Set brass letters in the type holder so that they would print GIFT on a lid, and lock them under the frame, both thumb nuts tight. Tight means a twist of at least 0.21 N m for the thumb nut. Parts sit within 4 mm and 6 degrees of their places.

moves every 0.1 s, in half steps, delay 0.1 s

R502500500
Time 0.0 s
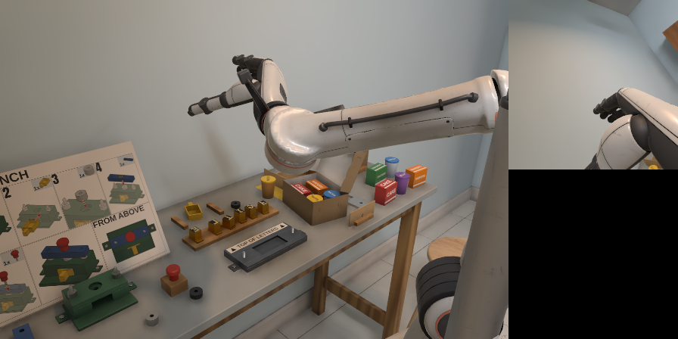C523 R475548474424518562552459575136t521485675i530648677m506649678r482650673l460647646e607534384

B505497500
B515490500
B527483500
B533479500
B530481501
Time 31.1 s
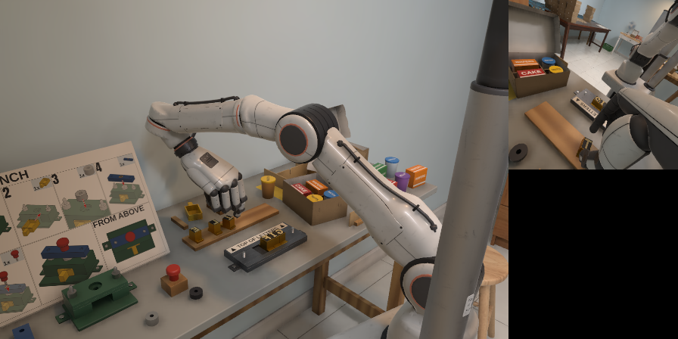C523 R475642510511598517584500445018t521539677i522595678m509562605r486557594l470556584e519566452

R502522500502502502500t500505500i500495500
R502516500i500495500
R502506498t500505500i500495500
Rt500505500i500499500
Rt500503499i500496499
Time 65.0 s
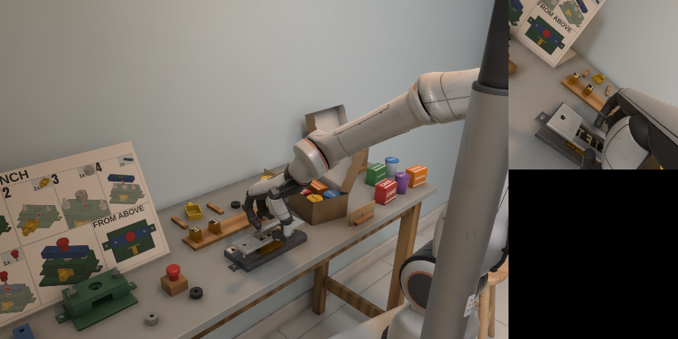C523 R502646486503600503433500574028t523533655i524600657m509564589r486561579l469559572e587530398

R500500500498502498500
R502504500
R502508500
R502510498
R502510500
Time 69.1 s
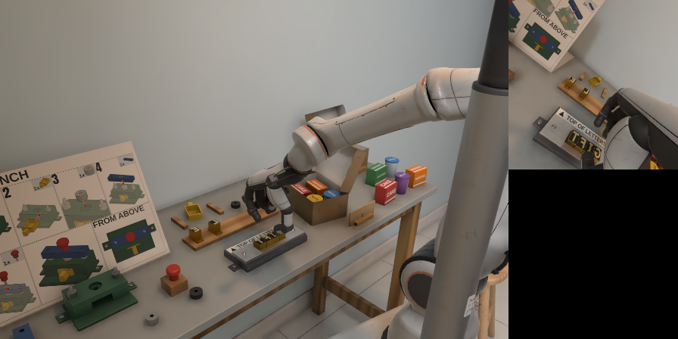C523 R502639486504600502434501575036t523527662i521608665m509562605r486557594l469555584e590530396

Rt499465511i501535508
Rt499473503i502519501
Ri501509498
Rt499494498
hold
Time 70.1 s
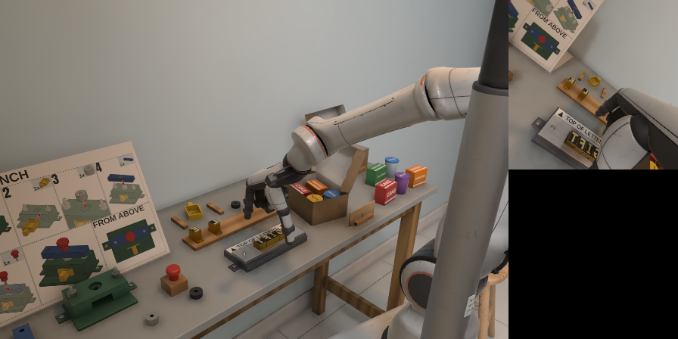C523 R501639487504600502435501576091t522490676i521644678m509562605r486557594l469555584e589530396

R486500540500514502500t500512500i500489500
R480498550500516502500t499511500i500491500
R476498556500518502500t500513500i500489500
R478498558500520500500t500513500i500490500
R478498558502520500500t500511500i500491500
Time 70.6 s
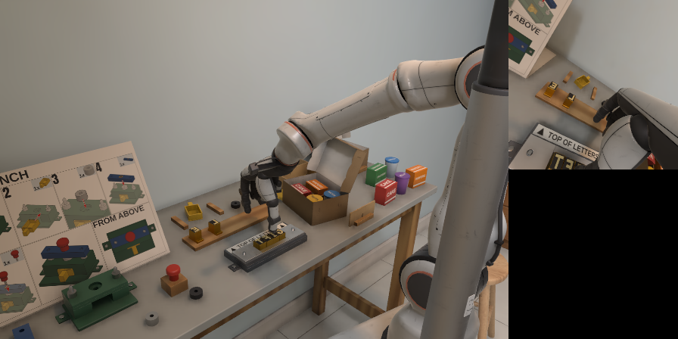C523 R496639499503600500447502585059t521513677i521624678m509562605r486557594l469555584e581528405

R478498558502520502500t500510500i500490500
R478498558502520502500t500509500i500490500
R478498558502520502500t500508500i500489500
R476498558502520502500t500498500i500499500
R478498558504520502500t500504499i500494499m500500499r500500498l501500499
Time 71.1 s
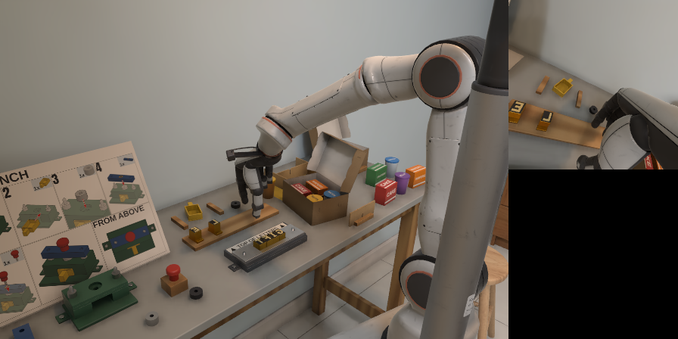C523 R490639515502600499464502593037t521527677i521609679m509562605r486557594l469555584e570529417

R478496558504520502500t500500499m499500500r500500499l501500500
R478496558502520502500t500504500i500494500r500500501
R478498558502520502500t500503500i500497500r500500501
R478498556502520500500t501510499i501491499m500500496r500501497l500501497
R478500556502520500500t500500501i500499500m500500501r500500499l500501500
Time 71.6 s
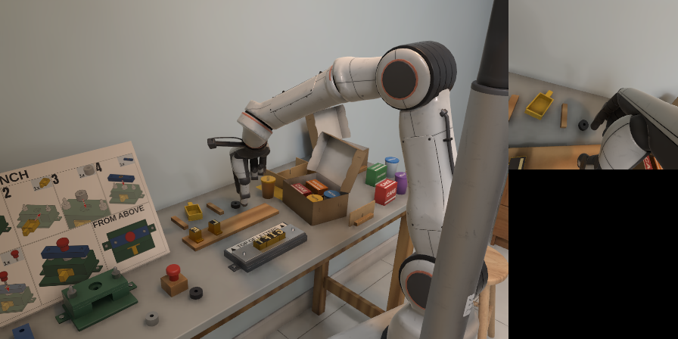C523 R483639531501600499482501598031t522530676i522604678m508561605r486557594l470555584e559533429

R480512550502518502500t500504499i500494499m500500499r500500499l500500499
R484524544504516502500t499496501i499503501m500501503r500500502l500500502
R490528530504512502500
R494524518502506500500r500500501
R498512506502502500500m500500501
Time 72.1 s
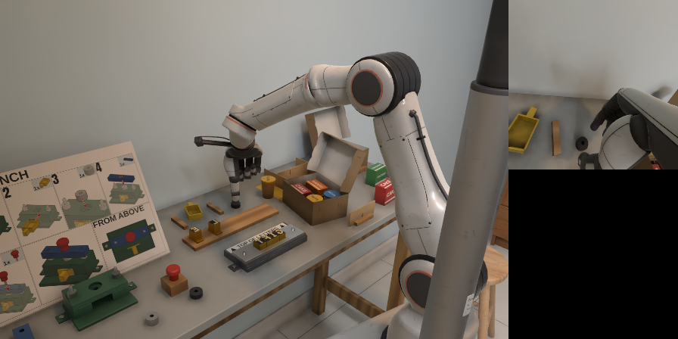C523 R479645543500600499497501600030t521531677i521603678m509562605r486557594l469556584e550538440

R500502502
R502498498
hold
hold
hold
R502498498
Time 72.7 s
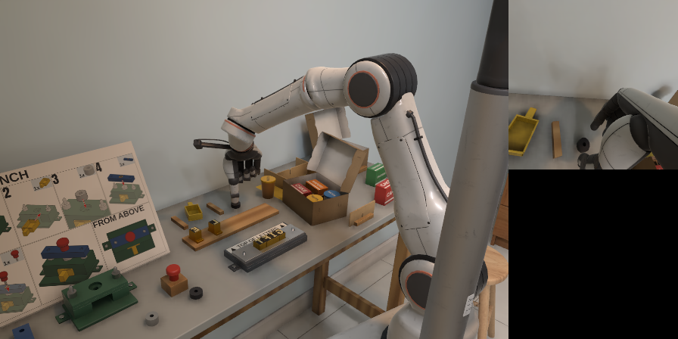C523 R478646544500600500497500600031t521530677i521603678m509562605r486557594l469556584e548539441

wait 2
R502504498t500504500i500496500
R502514498t500506500i500493500
R502522498t500506500
R504526500t500505500i500493500
R502522500t500505500i500493500
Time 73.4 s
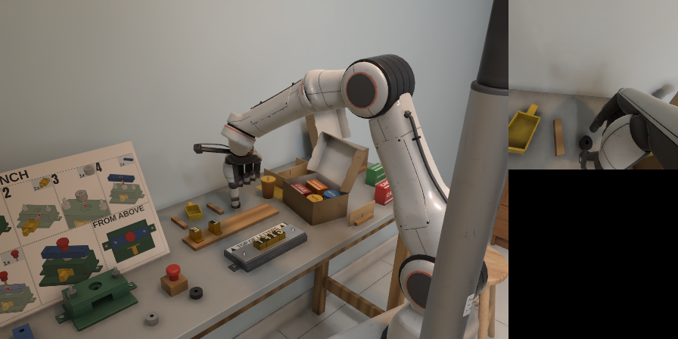C523 R478650543500600500497500600022t521536677i522598679m509562605r486557594l469556584e548540441

R502514498t500504500i500493500
R502506498t500505500i500493500
Rt500505500i500492500
Rt500505500i500492500
Rt500504499i500494498m500500499
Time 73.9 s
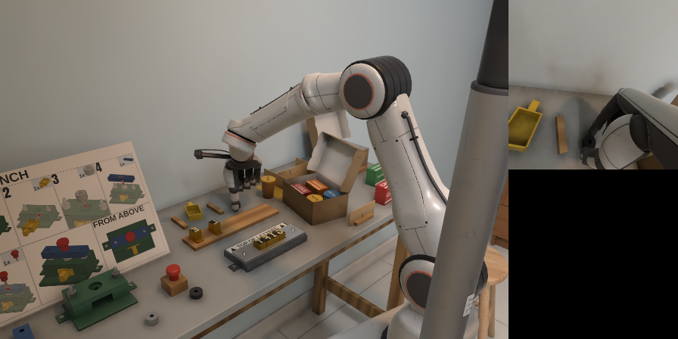C523 R478653543500600500497500600012t521541677i522588679m509562605r486557594l469556584e547541442

Rt501510497i502490496m500500496r500500497l501500497
Rt502516495i503485494m500499495r500500496
Rt502517495m500500495r500500496l501501496
Rt502517495i502485495m500500495r500500496l501501496
Rm500500496r500500496
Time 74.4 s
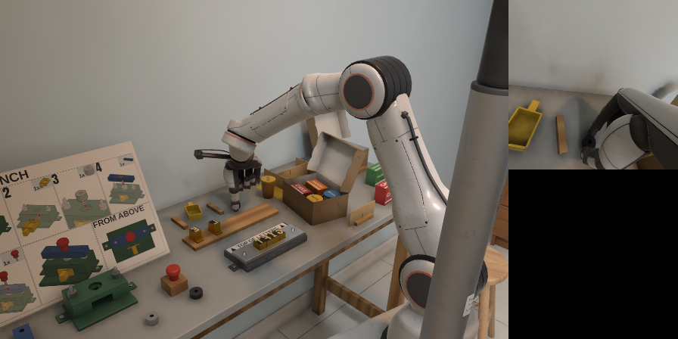C523 R478653543500600500497500600010t521542676i523586678m509562600r486557590l470557581e547541442

R502494498m500500496r500501496l500501497
R508482492500496500500m500500496r500501496l500501497
R518468482500488500500
R538454464500476500500t503516496m500500496r499501496l500501497
R556452446500464500500m500500496r499501496l500501497
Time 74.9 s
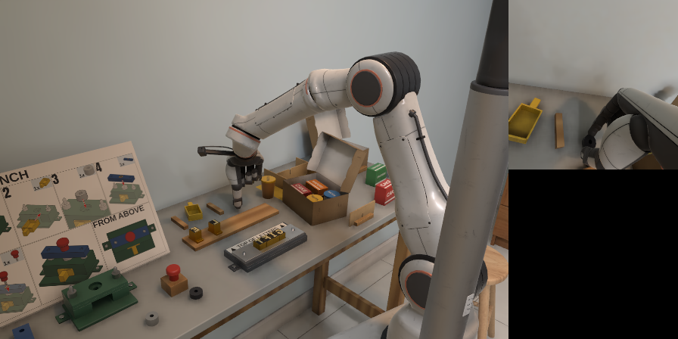C523 R481648541500600500490500600010t521542676i522586678m509562594r486558584l470558576e550539440

R564468438500458500500
R562486438498458500500m500501497r500502498l500501498
R554498444496464500500
R548500452498470500500
R544500456498472500500
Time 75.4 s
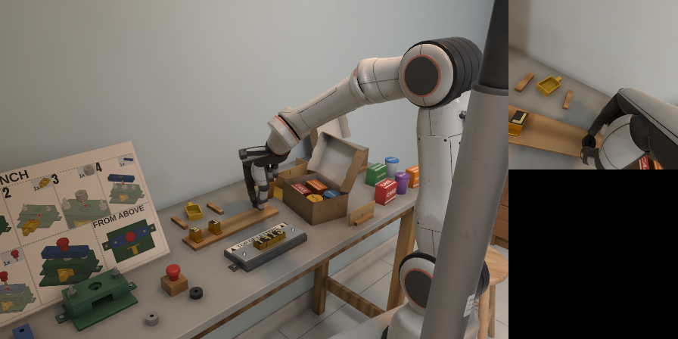C523 R496643525500600501456500590011t521542676i522586678m509563589r486560580l469560572e567530424

R542500460498472500500
R540500460498472500500
R540500458496472500500
R540498458496472500500
R544500456498472500500
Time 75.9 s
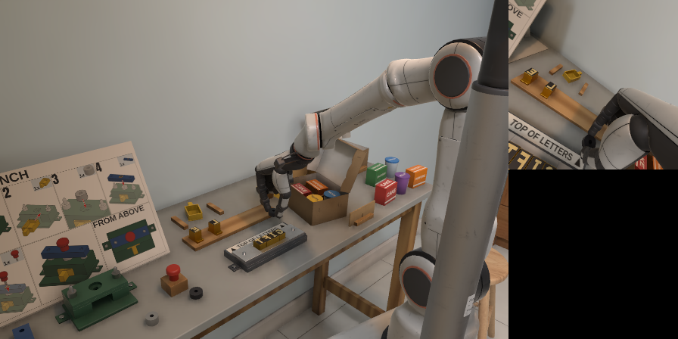C523 R507643514500600501434500575011t521542676i522586678m509563589r486560580l469560572e575528413

R546500454498470500500
R546500454498468500500
R536500462498474500500
R526500472496480500500
R514500484
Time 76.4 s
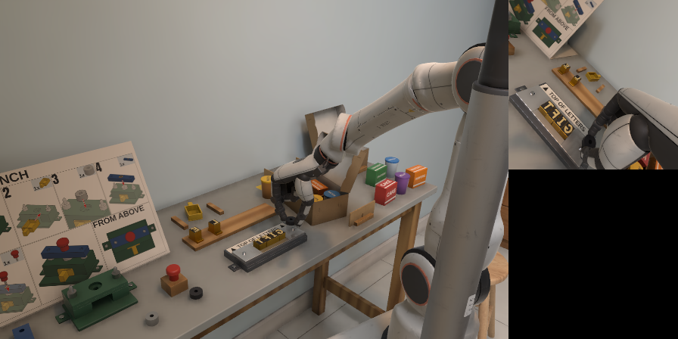C523 R517643503500600501417499556011t521542676i522586678m509563589r486560580l469560572e579529403

hold
hold
hold
hold
hold
R502500500
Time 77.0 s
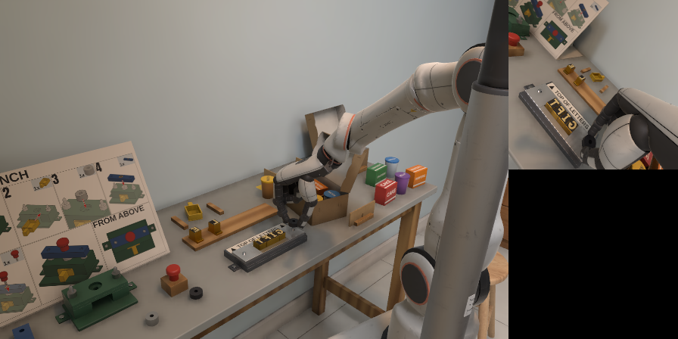C523 R519643501500600500415500553011t521542676i522586678m509563589r486560580l469560572e579529403

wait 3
R500500502
R498502502
R496506502
R498508500
R500510500
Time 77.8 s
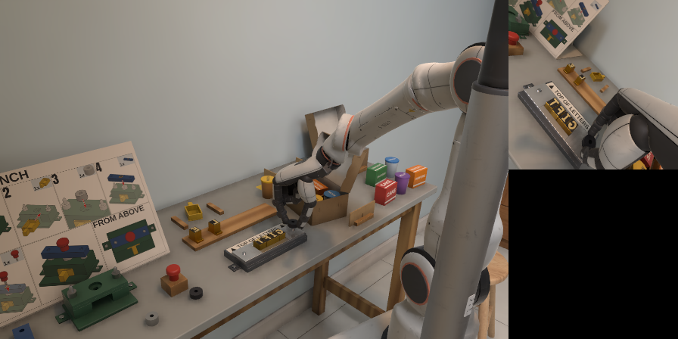C523 R518644502500600499415500553011t521542676i522586678m509563589r486560580l469560572e579529404

R502510498
R502510498
R500498500
hold
hold
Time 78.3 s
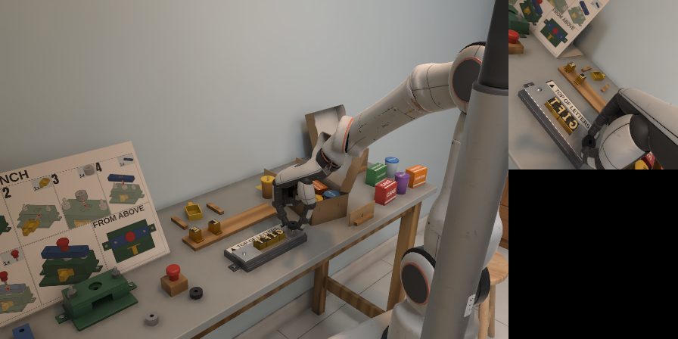C523 R518645502500600499415500553011t521542676i522586678m509563589r486560580l469560572e579528405

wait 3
R500500500502516500500
R502502500502532500500
R502502500500536500500t504517496i502486496m500501500r499501499
R502502500500534500500
R502502500500532500500
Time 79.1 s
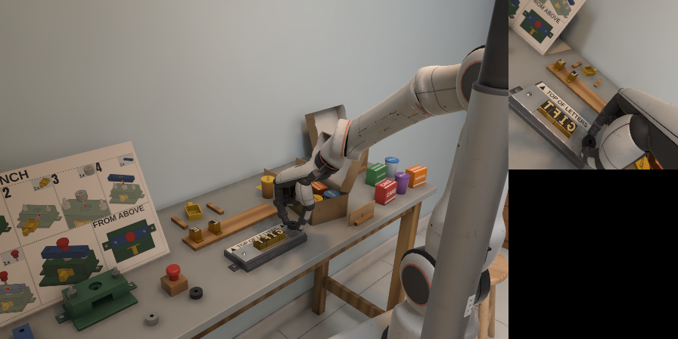C523 R518645502500600499427500568011t521542676i522586678m509563589r486560580l469560572e580529401

R500502500502528500500
R500502500502526500500
R500498500500516500500
R500496500
R500496500
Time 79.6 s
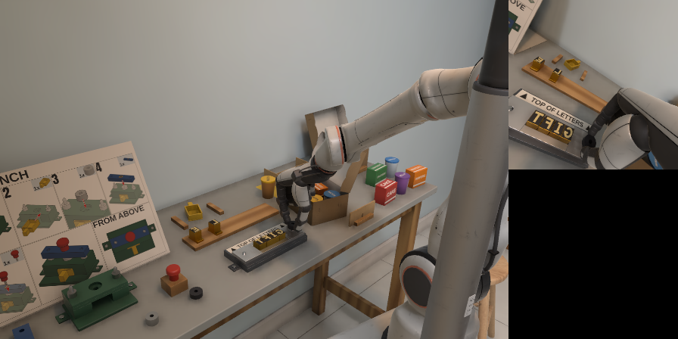C523 R518645502499600500446500584011t521543677i522587678m509564589r485561579l469560572e583529398

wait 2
Rt502509498i501491498
R500498500t500501500i500499500
R502500500t500499500i500501500
R502500498502502500500t500499500i500501500
Rt501498500i500502500
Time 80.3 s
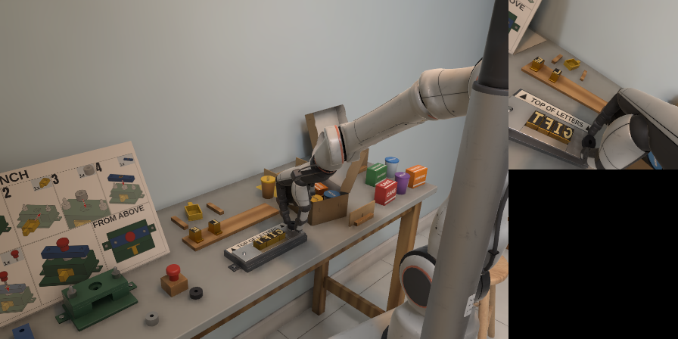C523 R518645502499600500446500584014t521541677i522588679m509564589r485561579l469560572e583529398

R508500496t501498500i500502500
R530500494t500495500i499507499m500500503r500499502l500499502
R548500496t500498500m500498509r500497509l501496505
R520500524i499503499m500499506r500499507l501497508
R478500550i500499499m500499509r500499504l501499504
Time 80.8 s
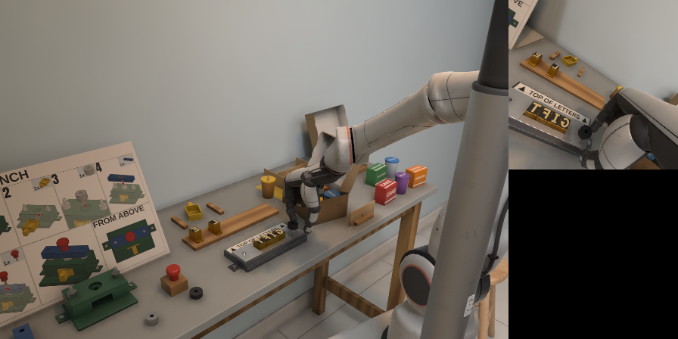C523 R524645501499600501446499584021t521537677i521597678m509563595r486558585l469557576e584530394

R456502532i500499500m500501506r500500503l501500502
R456500494500500498500i500498500m500502505l501500502
R456498472m499500503r500500503l500500504
R458500466t509508499r500500503l500500502
R490500454t510512499m500499502r500500503l500500502
